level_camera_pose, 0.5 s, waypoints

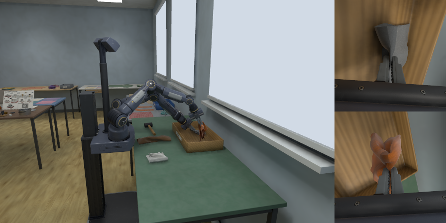R 270 498 1538, 46 88 8, 89 -46 -5, 4. L 251 644 1814, 74 65 16, 64 -76 13, 4. Base. Camera 688, 0 25 97, 100 0 0
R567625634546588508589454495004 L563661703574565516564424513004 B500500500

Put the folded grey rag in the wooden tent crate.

R574627634559580511578440516003 L561663703574565516564424513004 B500501500
